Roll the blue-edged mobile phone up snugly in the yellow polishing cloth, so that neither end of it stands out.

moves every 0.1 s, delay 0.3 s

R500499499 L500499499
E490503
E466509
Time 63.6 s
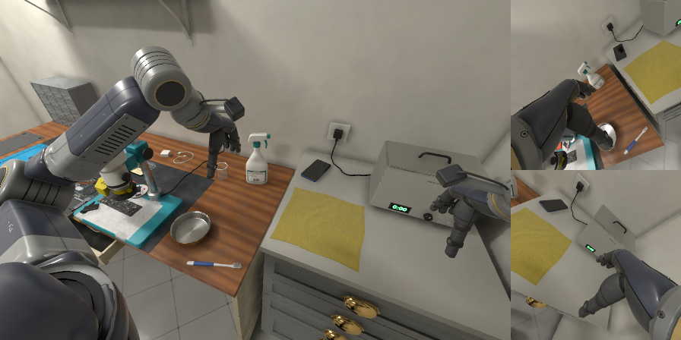C537 R593588320500600500541500591096t515488623i521606624m504606625r487607622l472604602e616585245 L478571357500600500459500409096t515512623i521394624m504394625r487393622l472396602e402561317 E524537

E432518
E401526
E382531
E381531
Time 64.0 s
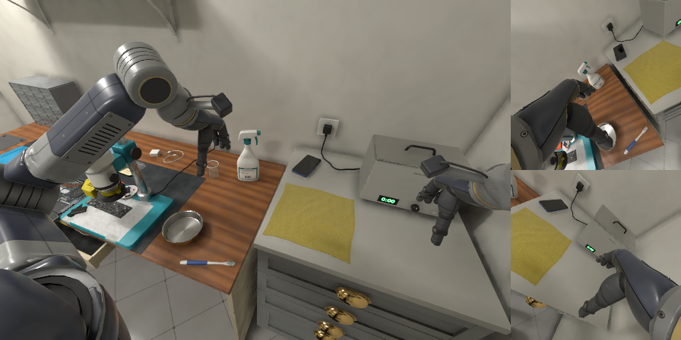C538 R585588328500600500534500594096t515488623i521606624m504606625r487607622l472604602e615584255 L468571355500600500466500406096t515512623i521394624m504394625r487393622l472396602e395560310 E519539

E396527
E427519
hold
hold
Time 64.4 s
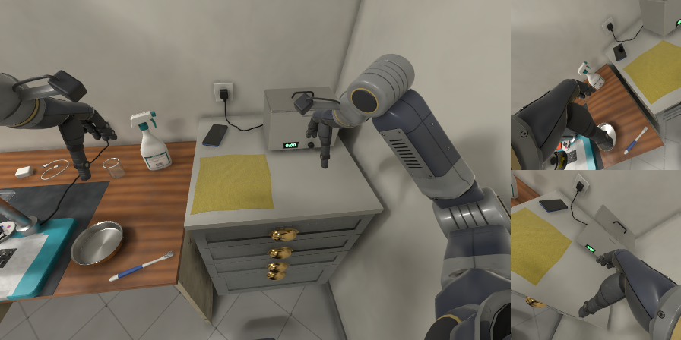C545 R528585360500600500485500599096t515488623i521606624m504606625r487607622l472604602e589582309 L412569329500600500515500401096t515512623i521394624m504394625r487393622l472396602e370558254 E491546

hold
hold
hold
hold
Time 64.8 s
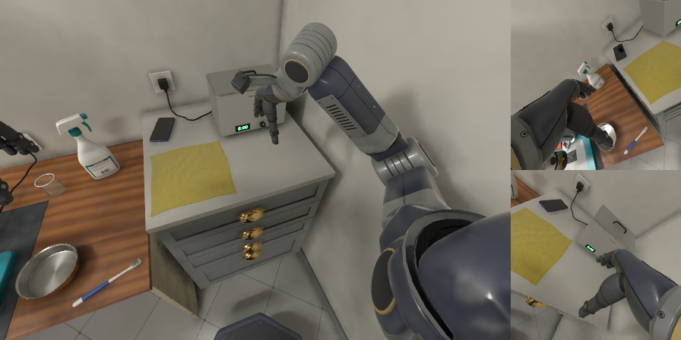C548 R504584364500600500467500594096t515488623i521606624m504606625r487607622l472604602e573581326 L396568312500600500533500406096t515512623i521394624m504394625r487393622l472396602e368557230 E480549

hold
R501497499 L501497499
R501491499e500491500 L501491499e500491501
R501483499e500483500 L501483499e500483500
R501479498e499480500 L501479498e500480501
R501480498e499481500 L501480498e500481501
R500486499e500486499 L501486499e500486501
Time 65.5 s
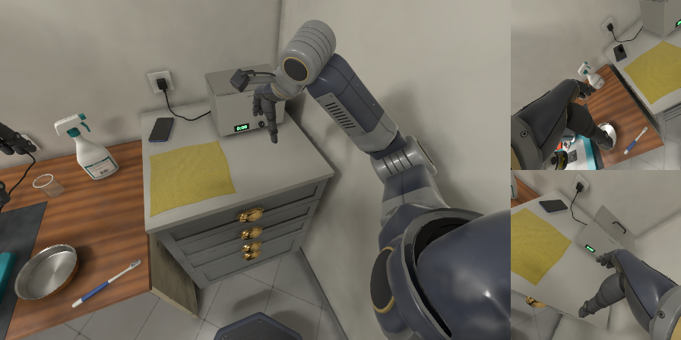C548 R503584364500600500466500594096t515488623i521606624m504606625r487607622l472604602e573580326 L395567311500600500534500406096t515512623i521394624m504394625r487393622l472396602e368557230 E480549

hold
hold
L500499499
hold
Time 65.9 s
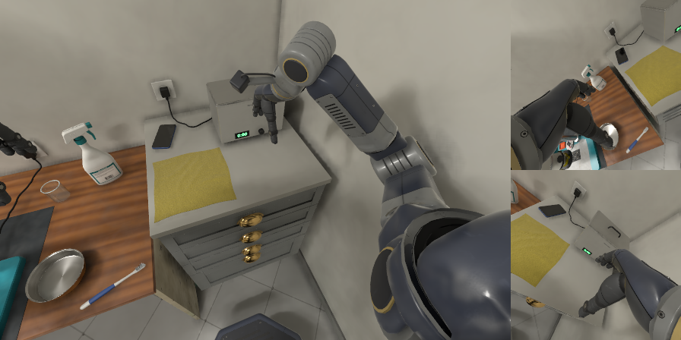C548 R503584364500600500466500594096t515488623i521606624m504606625r487607622l472604602e573580326 L395567311500600500534500406096t515512623i521394624m504394625r487393622l472396602e368557230 E480549

hold
B500500501
B503499508
B507499520
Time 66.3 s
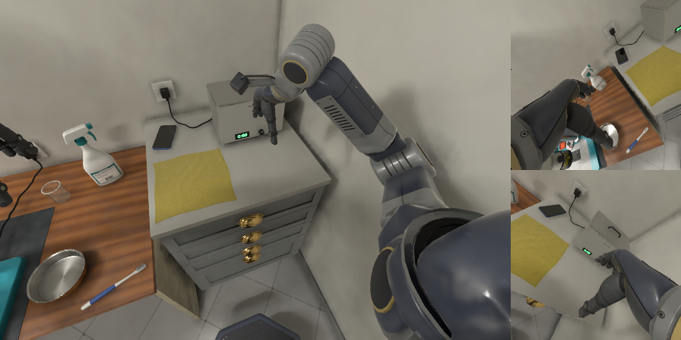C548 R503585364500600500466500594096t515488623i521606624m504606625r487607622l472604602e573581326 L395568311500600500534500406096t515512623i521394624m504394625r487393622l472396602e368558229 E480549

B511498532
B515497543
B518497553
B521497561
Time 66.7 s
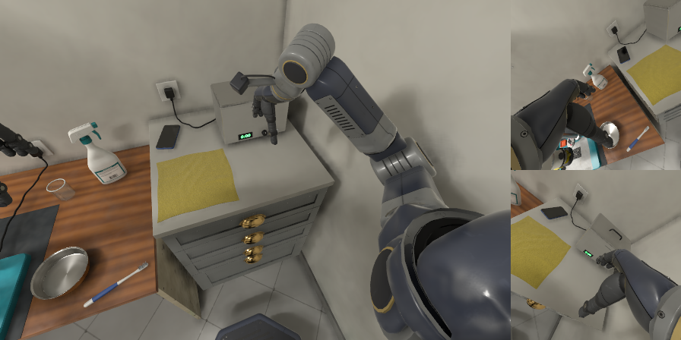C548 R503585364500600500466500594096t515488623i521606624m504606625r487607622l472604602e572581327 L395568311500600500534500406096t515512623i521394624m504394625r487393622l472396602e368558230 E480549

B523496568
B525496572
B525496574
B525496574
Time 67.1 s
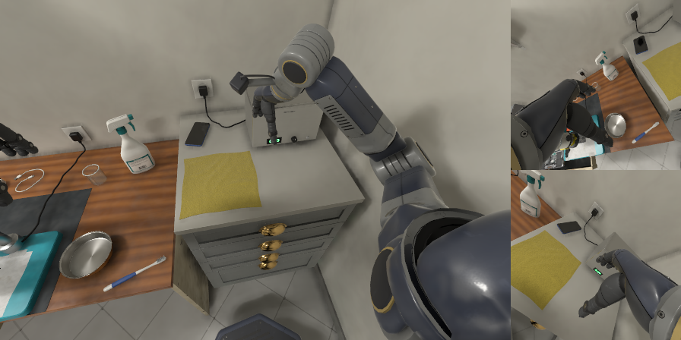C548 R503585364500600500466500594096t515488623i521606624m504606625r487607622l472604602e572581326 L395568311500600500534500406096t515512623i521394624m504394625r487393622l472396602e368558230 E480549

B525496573
B524496568
B521497562
B518497554
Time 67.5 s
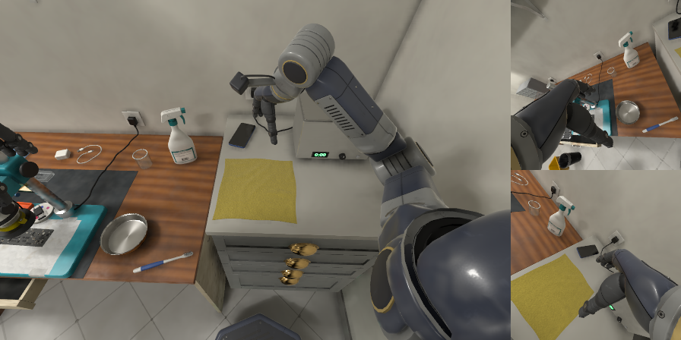C548 R503585364500600500466500594096t515488623i521606624m504606625r487607622l472604602e569581329 L395568311500600500534500406096t515512623i521394624m504394625r487393622l472396602e368558227 E480549

B515497545
B512498534
B508499522
B503499510
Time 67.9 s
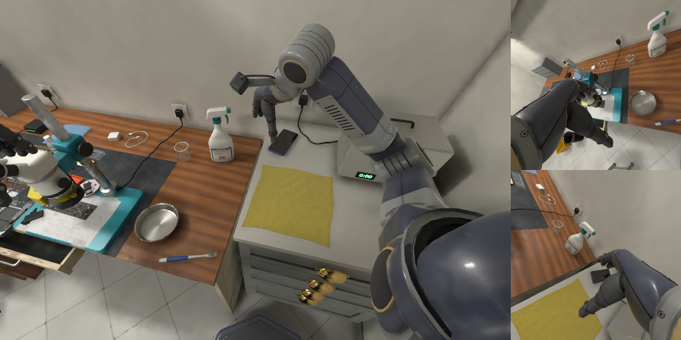C548 R503585364500600500466500594096t515488623i521606624m504606625r487607622l472604602e573581326 L395568311500600500534500406096t515512623i521394624m504394625r487393622l472396602e368558229 E480549

hold
hold
hold
hold
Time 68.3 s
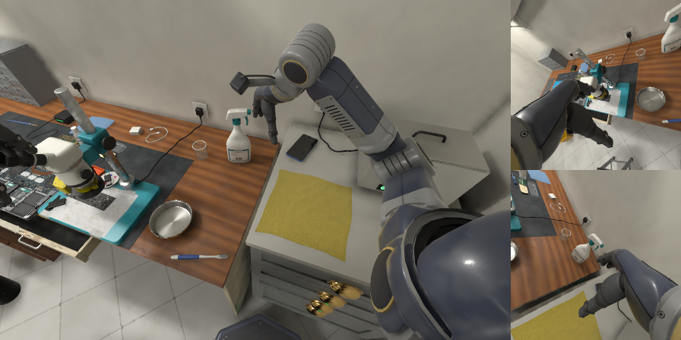C548 R503585364500600500466500594096t515488623i521606624m504606625r487607622l472604602e573581326 L395568311500600500534500406096t515512623i521394624m504394625r487393622l472396602e369558229 E480549

hold
hold
hold
hold
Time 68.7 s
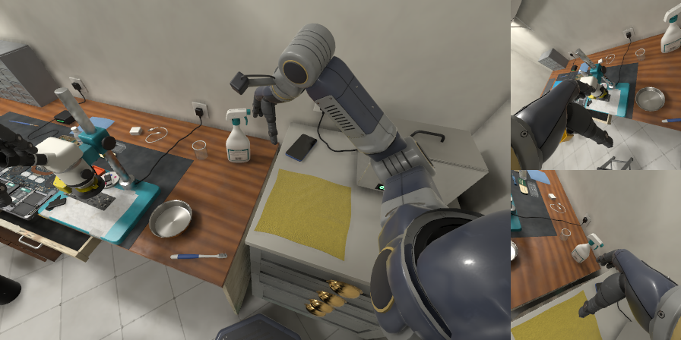C548 R503585364500600500466500594096t515488623i521606624m504606625r487607622l472604602e572581327 L395568311500600500534500406096t515512623i521394624m504394625r487393622l472396602e368558230 E480549

hold
Li499500500m500513500r500505501
Li497500500m500539491r500528499l501515506
Li495500500m501556468r501560478l505546502
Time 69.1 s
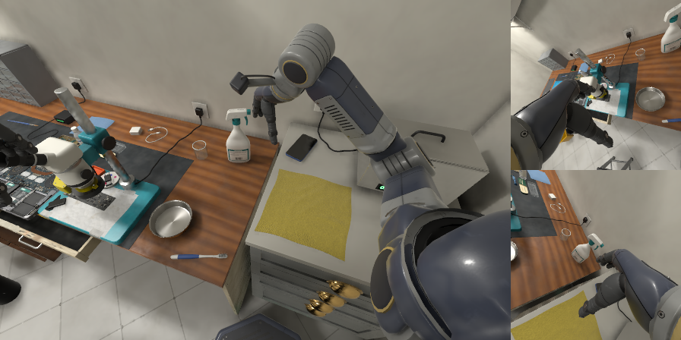C548 R503585364500600500466500594096t515488623i521606624m504606625r487607622l472604602e573581326 L395568311500600500534500406096t515512623i521394624m504394625r487393622l472396602e368558230 E480549

Li495500500m502545454r502558452l507563477
Lm502522461r504533448l506546454
Ll503518458
Ll500500480
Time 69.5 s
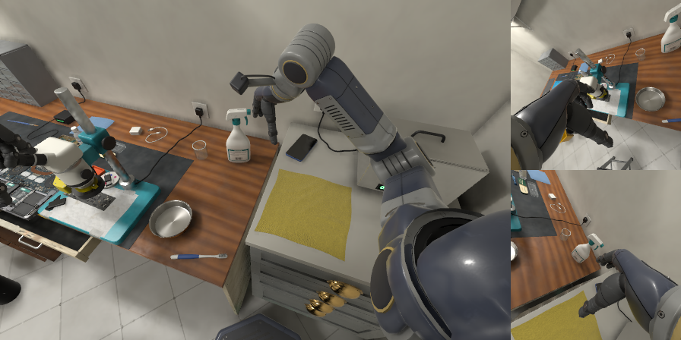C548 R503585364500600500466500594096t515488623i521606624m504606625r487607622l472604602e573581326 L395568311500600500534500406077t515512623i517395624m505445605r486442611l474430608e368558229 E480549

Lm500500498l501500496
Lr500500499l501500498
hold
Ri499500500m500491500r500498500 Ll500499498
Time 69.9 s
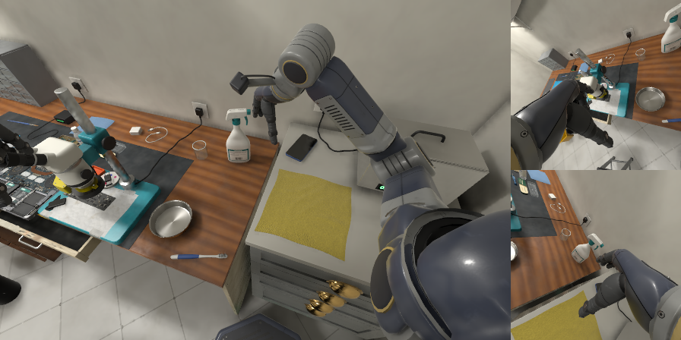C548 R503585364500600500466500594096t515488623i521606624m504606625r487607622l472604602e573581326 L395568311500600500534500406072t515512623i515395624m506456575r490460567l478462562e368558230 E480549

Ri497500500m500470494r500475500l501490505
Ri495500500m501447474r501445484l504460505
Ri495500500m502450454r502441458l507438483
Rm502471458r502463446l506449456
Rr501488463l503477457
Rm500499492l500498474
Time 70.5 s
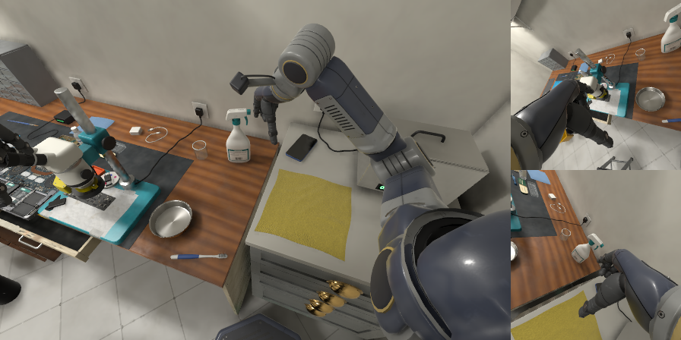C548 R503585364500600500466500594080t515488623i517605624m505561609r488563614l474576610e573581326 L395568311500600500534500406072t515512623i515395624m506456575r490460566l479461560e368558230 E480549

Rr500501497l500500494
Rm500500499r501500498l501500498
Rl501500498
Rl501500498
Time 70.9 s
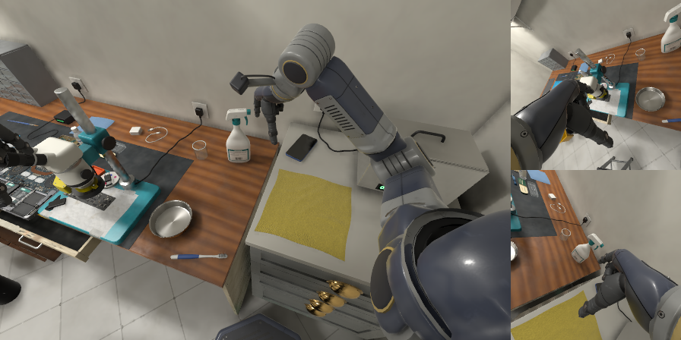C548 R503585364500600500466500594072t515488623i515605624m506544575r490540567l478539562e573581326 L395568311500600500534500406072t515512623i515395624m506456575r490460566l479461560e368558230 E480549

Rl500500499
Rl500501499
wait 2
R507508507500497500500
R515517516501494499500
R522524523501491499500
R527529528501489499500
R528532530502488500500
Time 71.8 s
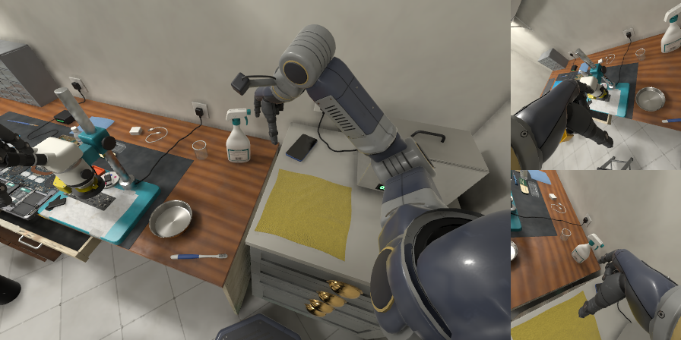C548 R504586366500600500464500593072t515488623i515605624m506544575r491540566l479539559e574583325 L395568311500600500534500406072t515512623i515395624m506456575r490460566l479461560e368558230 E480549

R528532530502488500500e512516483
R528532530502489499500e509511487
R528531530502489499500e505508491
R527531530502488499500
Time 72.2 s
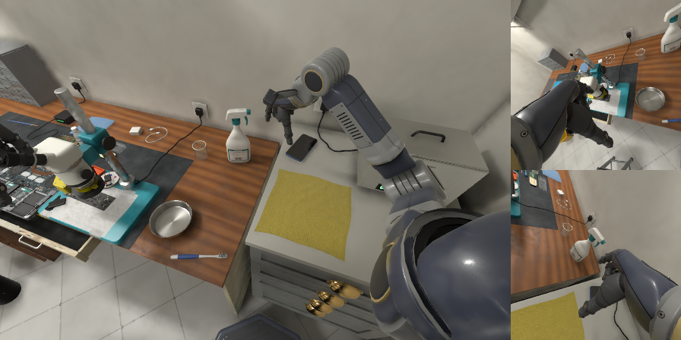C548 R515599378502600501450500587072t515488623i515605624m506544575r491540566l479539559e580591317 L395568311500600500534500406072t515512623i515395624m506456575r490460566l479461560e368558229 E480549

R527532530502488499500
R527532530502488499500
R527531529502488499500
R523527525502490499500
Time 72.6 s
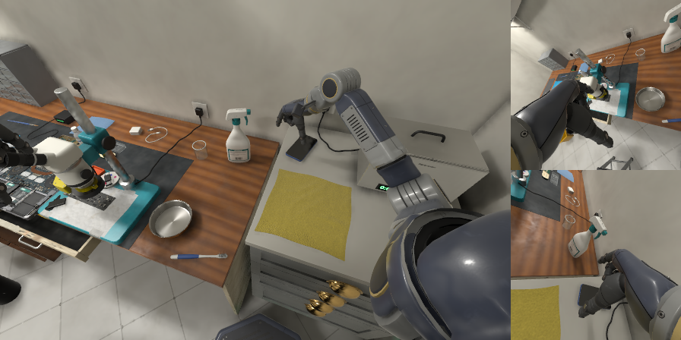C548 R527613392503600503435499576072t515488623i515605624m506544575r491540566l479539559e583595313 L395568311500600500534500406072t515512623i515395624m506456575r490460566l479461560e368558230 E480549

R519525520502493499500
R515525515502495499500
R511526512501497499500
R508525509
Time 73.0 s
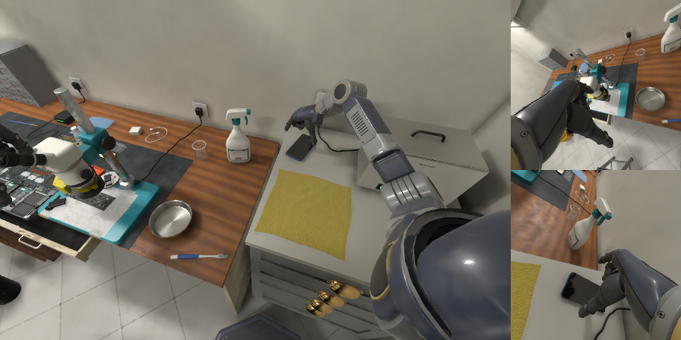C548 R537626403503600505424499565072t515488623i515605624m506544575r491540566l479539559e580595316 L395568311500600500534500406072t515512623i515395624m506456575r490460566l479461560e368558229 E480549

R506521505
R503512502
R501503500
hold
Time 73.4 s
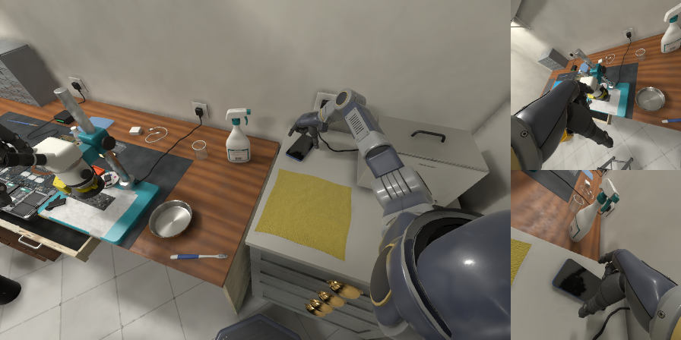C548 R543638410504600506420499560072t515488623i515605624m506544575r491540566l479539559e575594318 L395568311500600500534500406072t515512623i515395624m506456575r490460566l479461560e368558229 E480549

hold
hold
hold
R500498498
hold
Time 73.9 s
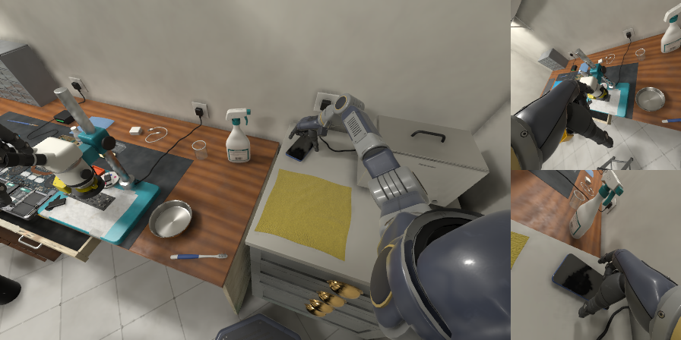C548 R545642412504600507420499560072t515488623i515605624m506544575r491540566l479539559e574595319 L395568311500600500534500406072t515512623i515395624m506456575r490460566l479461560e368558229 E480549

hold
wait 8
R502501499
R503503500
R502505500
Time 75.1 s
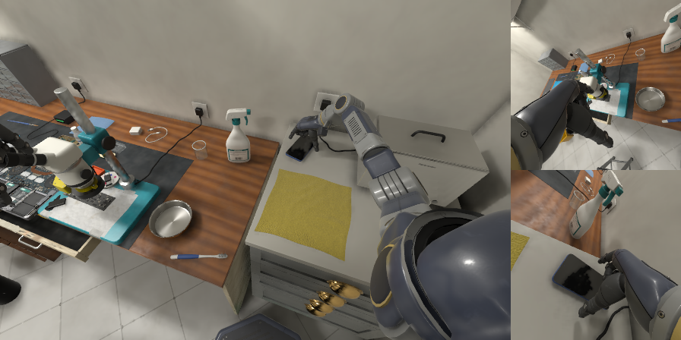C548 R545642411504600507420499560072t515488623i515605624m506544575r491540566l479539559e574595318 L395568311500600500534500406072t515512623i515395624m506456575r490460566l479461560e368558229 E480549

R500504499
R500505499
R500505499
R500505498
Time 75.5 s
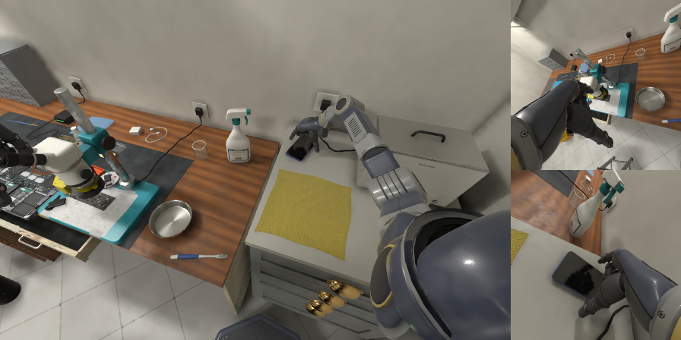C548 R545644412504600507420499560072t515488623i515605624m506544575r491540566l479539559e574595319 L395568311500600500534500406072t515512623i515395624m506456575r490460566l479461560e368558229 E480549

R500504498
R500505499e500498501
R500505499
R501506499
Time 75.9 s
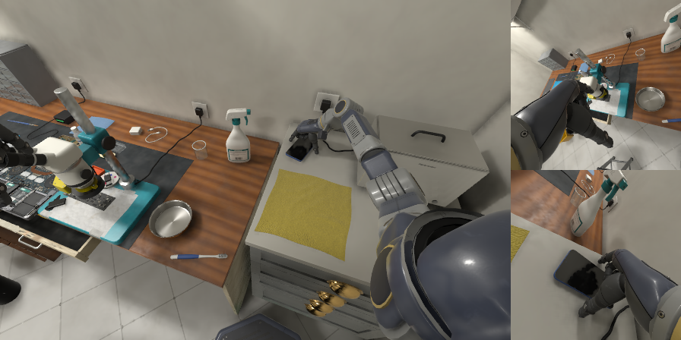C548 R545646412504600507420499560072t515488623i515605624m506544575r491540566l479539559e573596319 L395568311500600500534500406072t515512623i515395624m506456575r490460566l479461560e368558229 E480549

R500499499
Rt501502501
R501500499t501502501
hold
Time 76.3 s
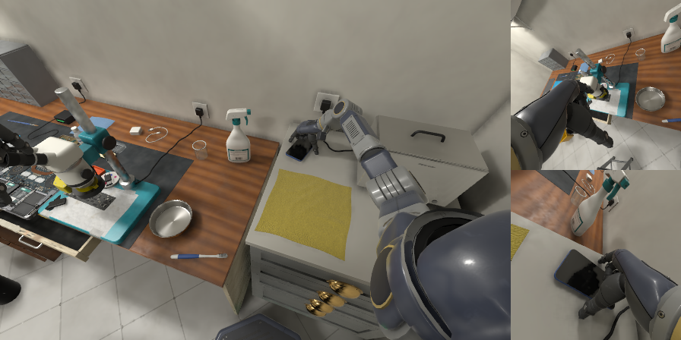C548 R545647412504600507420499560073t515486622i515605624m506544575r491540566l479539559e574595319 L395568311500600500534500406072t515512623i515395624m506456575r490460566l479461560e368558230 E480549

Rt500503501
hold
hold
hold
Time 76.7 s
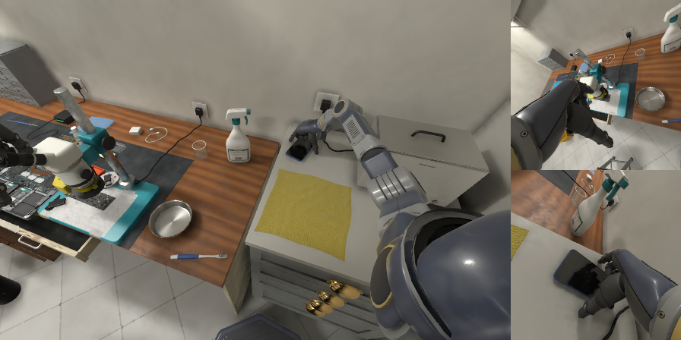C548 R545647412504600507420499560072t515487623i515605624m506544575r491540566l479539559e574595319 L395568311500600500534500406072t515512623i515395624m506456575r490460566l479461560e368558229 E480549

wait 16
Rt501502501
hold
hold
hold
hold
hold
hold
R500501499501500501500t500507502i500489502
R500501499501499501500t500514502i500482502
R500501499t500514501
Rt500513501i500488500
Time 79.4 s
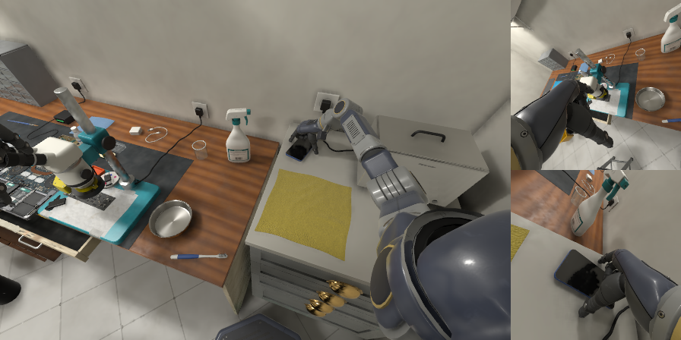C548 R545647412504600507420499560071t515488623i515605624m506544574r491540566l479539559e574595319 L395568311500600500534500406072t515512623i515395624m506456575r490460566l479461560e368558230 E480549

Ri500488500
Ri501500500
Rt501508499
Rt501504501i501494500
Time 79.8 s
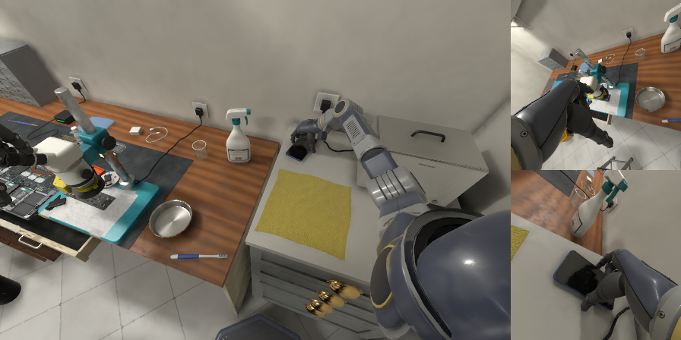C548 R545646412503600508420498559053t514497626i515588625m506544575r491540566l479539559e574595319 L395568311500600500534500406072t515512623i515395624m506456575r490460566l479461560e368558230 E480549

Rt501515502i501479498m500500497r499501498l500500498
Rt501527501i502468495r500500497
Rt502532500i503471495m500500497r500500497l501500497
R501504499t502534499i503473495m500500497r500500497
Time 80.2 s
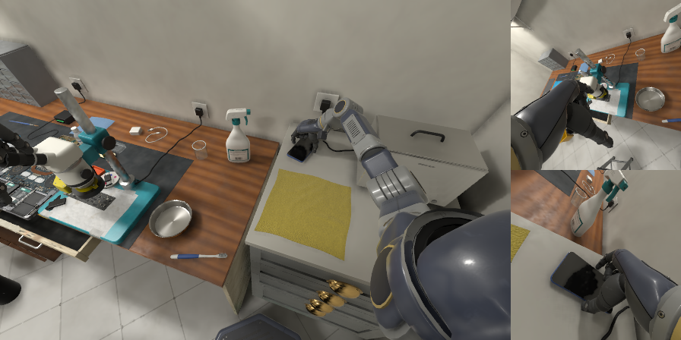C548 R545646412504600507420499559052t514497624i515585625m506544574r491540566l479539559e574595319 L395568311500600500534500406072t515512623i515395624m506456575r490460566l479461560e368558230 E480549

Ri503473494m500500497r500500497l501501498
Rt502533499m500500497r500500497l500500498
Rm500500497r500500497l500500498
hold
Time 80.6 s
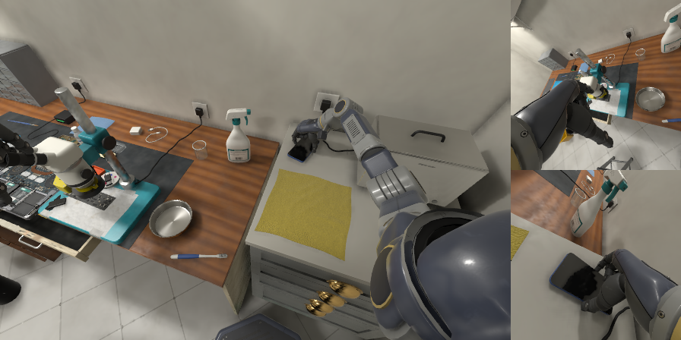C548 R545646413503600508420498559049t514498624i515580625m506544570r490540562l479540556e574595320 L395568311500600500534500406072t515512623i515395624m506456575r490460566l479461560e368558230 E480549

Rm500500497r500501498l500501498
hold
R501502499m500500497r500501498l500501498
R501499499
R501494499
R501488499t502533499m500501499r499501499l500501499
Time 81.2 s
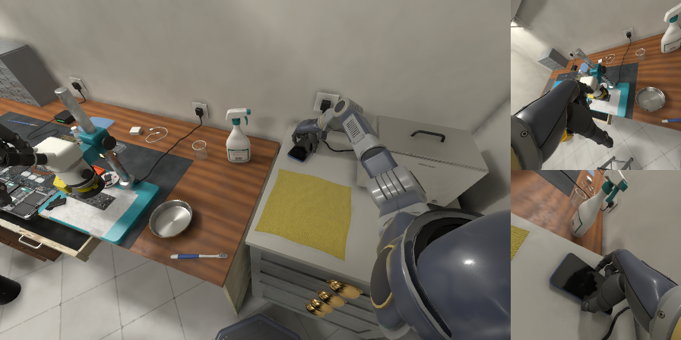C548 R545646413503600507420498559049t514498624i515580625m506544565r491541558l479541553e574595320 L395568311500600500534500406072t515512623i515395624m506456575r490460566l479461560e368558230 E480549

R500479498
R500475496500501500500
R499477488500505500500r500502500
R498484478500509500500
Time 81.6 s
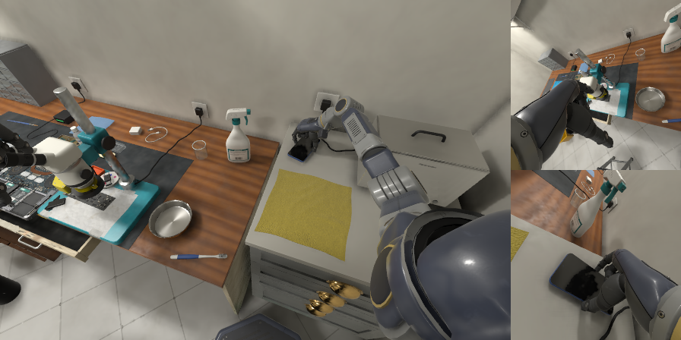C548 R545644412503600507420498559049t514498624i515580625m506544563r490541556l478541551e574595318 L395568311500600500534500406072t515512623i515395624m506456575r490460566l479461560e368557229 E480549

R497492469500513500500
R496496464500515500500
R496498463500516500500e511521469
R495498463500516500500e508519471
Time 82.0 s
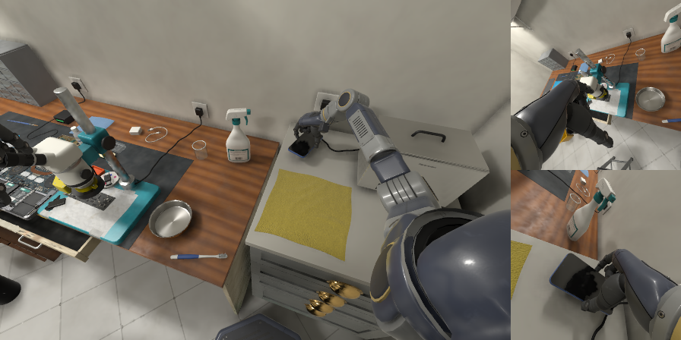C548 R545636409504600507423498564049t514498624i515580625m506545563r490543556l478542551e579597314 L395568311500600500534500406072t515512623i515395624m506456575r490460566l479461560e368557229 E480549

R495498463499516501500
R495499463499516501500
R496499463499516500500
R496499462499516499500
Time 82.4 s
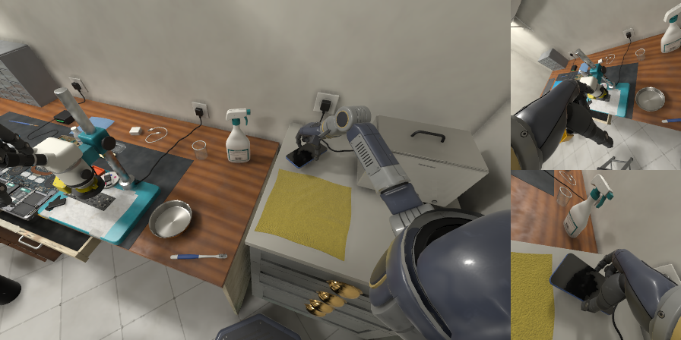C548 R543634392506600507442498582049t514498624i515580625m506545563r490543556l478542551e585607300 L395568311500600500534500406072t515512623i515395624m506456575r490460566l479461560e368558229 E480549

R496499463500516500500
R496499465500515500500
R497499473499512500500e491510485
R499499482499508500500
